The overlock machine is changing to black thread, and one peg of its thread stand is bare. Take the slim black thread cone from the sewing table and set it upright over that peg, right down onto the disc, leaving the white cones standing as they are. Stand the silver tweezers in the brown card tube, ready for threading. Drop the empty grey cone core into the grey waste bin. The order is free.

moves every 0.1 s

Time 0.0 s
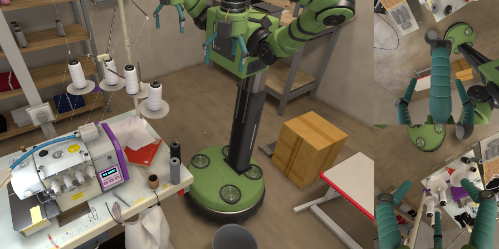C541 R485589491500600500555500416102e470547558 L527586416500600500445500584102e593549424

hold
R500501500 L500501500
R500505500e500505500 L500505500e500505500
R500510500e500510500 L500510500e500510500
R500515500e500516500 L500515500e500516500
R500520500e500521500 L500520500e500520500
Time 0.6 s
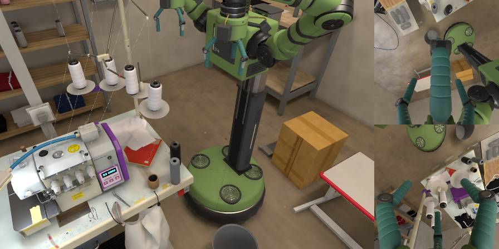C541 R486593491500600500555500416102e470549558 L527590416500600500445500584102e594552424

R500525500e500524500 L500525500e500524500
R500530500e499527500 L500530500e501527499
R500532500e498528500 L500532500e501528498
R500529500e499527500 L500530500e501527499
R500527500e500526500 L500527500e500526500
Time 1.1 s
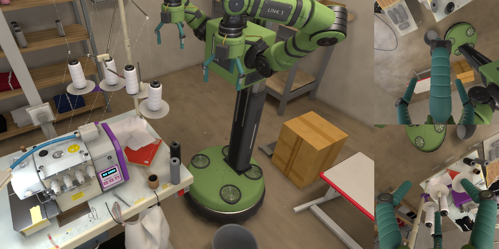C541 R486604491500600500555500416102e469560558 L527602416500600500445500584102e594563423

R500525500e500526500 L500525500e500526500
R500526500e500526500 L500525500e500526500
R500525500e500526500 L500525500e500526500
R500526500e500526500 L500526500e500526500
R500525500e500526500 L500526500e500526500
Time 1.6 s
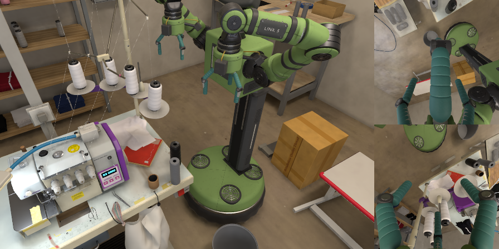C541 R486616491500600500555500416102e469572558 L527614416500600500445500584102e594574423

R500526500e500526500 L500527500e500526500
R500526500e500526500 L500526500e500526500
R500527500e500526500 L500526500e500526500
R500526500e500526500 L500525500e500526500
R500526500e500526500 L500526500e500526500
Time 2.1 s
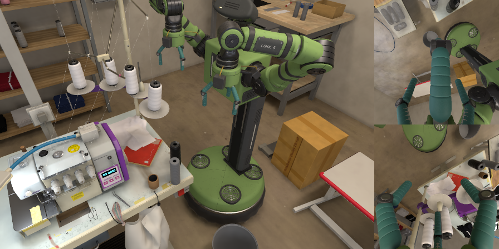C541 R486628491500600500555500416102e469583558 L527625416500600500445500584102e594585423

R500525500e500526500 L500525500e500526500
R500525500e500526500 L500525500e500526500
R500525500e500526500 L500525500e500526500
R500526500e500526500 L500526500e500526500
R500526500e500526500 L500526500e500526500
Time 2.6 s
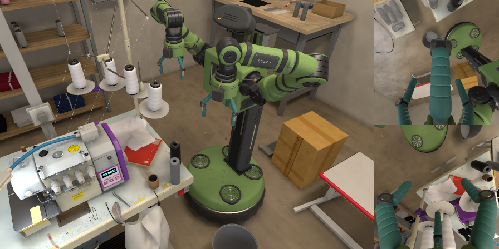C541 R486639491500600500555500416102e469594558 L527636416500600500445500584102e594597423

R500526500e500526500 L500526500e500526500
R500527500e500526500 L500527500e500526500
R500526500e500526500 L500526500e500526500
R500526500e500526500 L500526500e500526500
R500523500e501525500 L500523500e499525501
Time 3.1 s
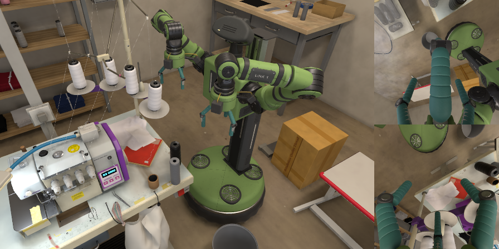C541 R486650491500600500555500416102e469605558 L527648416500600500445500584102e594608423

R500520500e502524500 L500520500e499524502
R500515500e502519500 L500515500e498519502
R500509500e501512500 L500509500e499512501
R500504500 L500504500
hold
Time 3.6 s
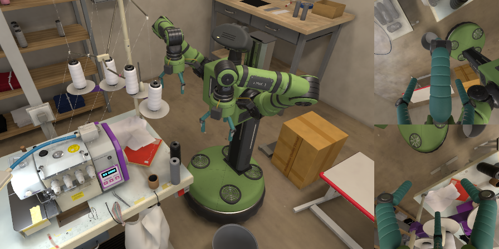C541 R485655491500600500555500416102e470613557 L527652416500600500445500584102e593615424

hold
R507507491495509495500
R513512481490518490500
R517515475486526485500
R517515473485528484500e492507512
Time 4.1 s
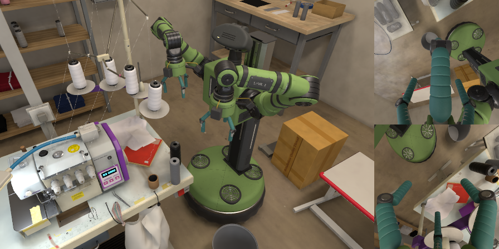C541 R490658485510599488535485408102e468614558 L527653416500600500445500584102e593615424

R516513475484529483500e493506516
R515512476484529483500e494505518
R514512477483529483500e494505520
R512512477483529483500e496504520
R511512478483529483500
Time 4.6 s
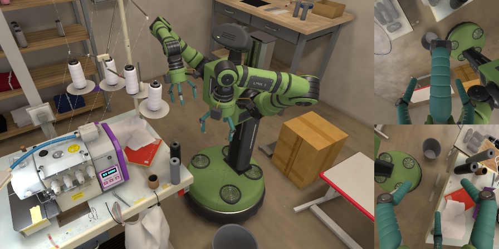C541 R496664474521588458488460409102e466616565 L527653416500600500445500584102e593615423

R510512479484529483500
R509512480484529483500
R508512480484529484500
R508512480483529484500
R508512481484528484500
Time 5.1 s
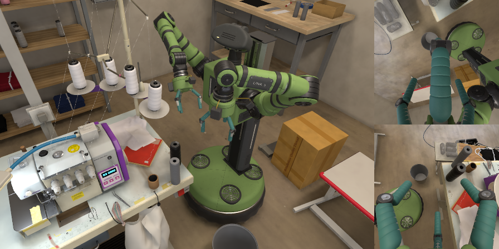C541 R499670465516570430442449436102e471612570 L527653416500600500445500584102e593615423

R507510486487523486500
R504507490491517490500
R502505493493512493500e558474482
R500505494494511494500e539485483
R500505494494511494500e525492485
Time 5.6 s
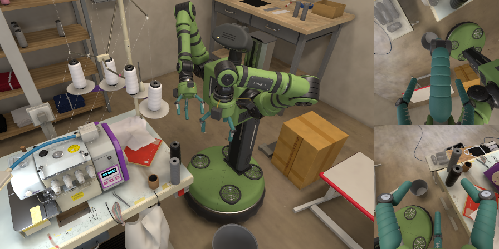C541 R501673461508558419422453459102e496597564 L527653416500600500445500584102e593615424

R500507491492514493500e521495479
R501510487489520490500e524497469
R501514484487526486500e522500458
R500517482485529484500e513506450
R498519483484530484500e500513445
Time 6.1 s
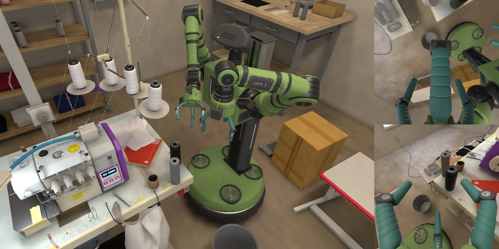C541 R502678455489543410407464495102e505596550 L527653416500600500445500584102e593615424

R496521484484530484500e487522442
R495521484484529484500e476531439
R494523484484529484500e468542437
R493524484485528484500e466551438
R492526485486527485500e468557443
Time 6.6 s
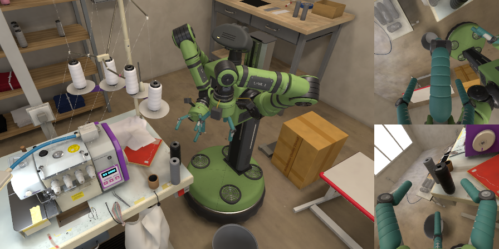C541 R499687448459529414409491541102e495610524 L527653416500600500445500584102e593615424

R492521488489521489500e476549457
R495513494493513494500e487531476
R498505498
hold
hold
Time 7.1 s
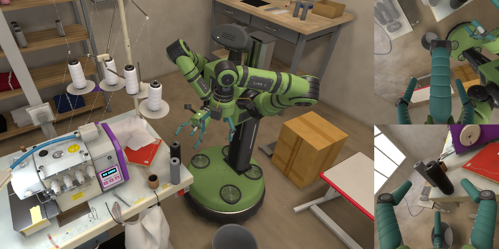C541 R498692446448526419416502554102e489623513 L527653416500600500445500584102e593615424

hold
R495502489500503500500e491512495
R490505478500506500500e484526489
R484508469500510500500e479538484
R481510467500511500500e481541484
R480510470500508500500e481538489
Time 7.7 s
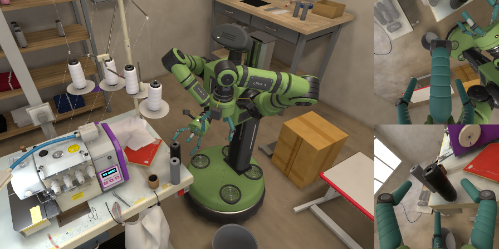C541 R493694437440526424422502562102e483633508 L527653416500600500445500584102e593615424

R481509474e483532494
R483507480500501500500e487521498
R486505485
R492503491
hold
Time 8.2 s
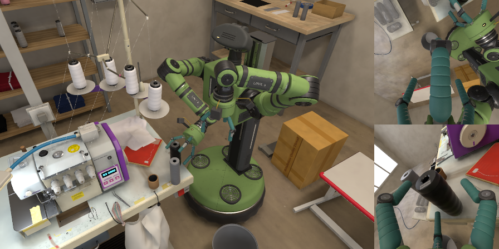C541 R487697428437526427424501565102e478642507 L527653416500600500445500584102e594615423

hold
R500500500500500500492
hold
hold
hold
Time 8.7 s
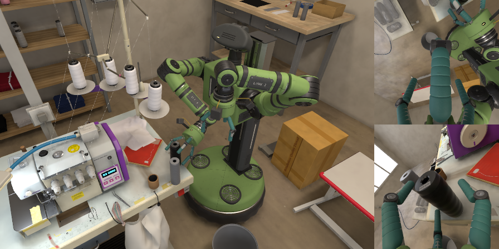C541 R486697428437526427424501565094e478642507 L527653416500600500445500584102e593615423

R500500500500500500462
hold
hold
hold
R500500500500500500490
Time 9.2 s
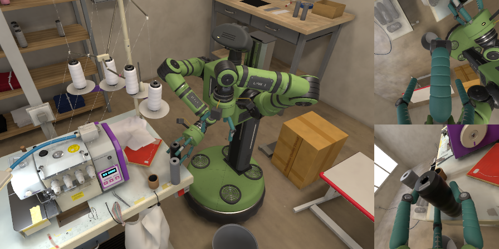C541 R486697428437526427424501565063e478642507 L527653416500600500445500584102e593615423

hold
R501498500
R503488503
R506475506
R511467514
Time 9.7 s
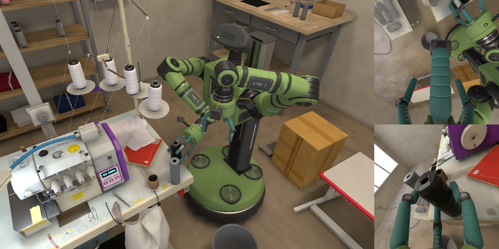C541 R487694429437526426424501565062e478640508 L527653416500600500445500584102e593615423

R516468519
R514478517
hold
hold
hold
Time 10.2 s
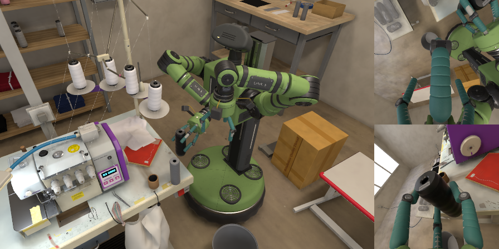C541 R492685434437526426424501565062e479635511 L527653416500600500445500584102e593615423

hold
R508481507500495500500
R516462514500490500500
R521442523500484500500
R520435528500480500500
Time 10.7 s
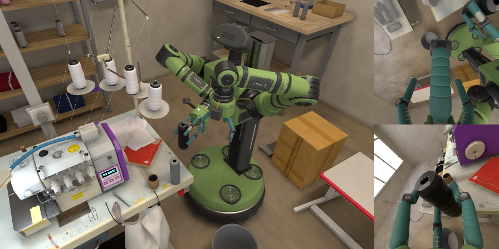C541 R496675438445526421418501558062e476628518 L527653416500600500445500584102e593615423

R514431532500476500500
R506430534500474500500
R497431536500473500500
R490431538499476500500
R482432539499491500500
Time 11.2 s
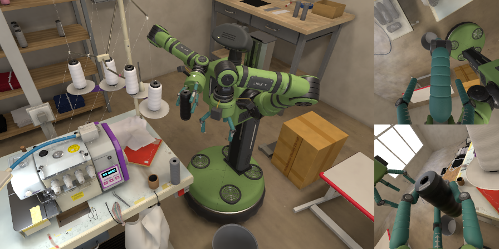C541 R498649450473527408404501529062e463620554 L527653416500600500445500584102e594615423

R475433540499509500500e515481562
R472435540499522500500e530472543
R470436540500528500500
R467438541500529500500
R464439542500529500500e524482513
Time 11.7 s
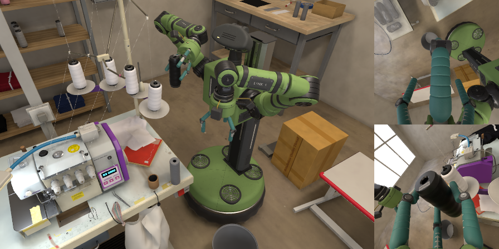C541 R486618469454526415412502548062e472611575 L527653416500600500445500584102e593615424

R459442541500528500500e516488507
R453448538500527500500e507494500
R445464530500525500500e498501496
R440479521500522500500
R442494511500517500500
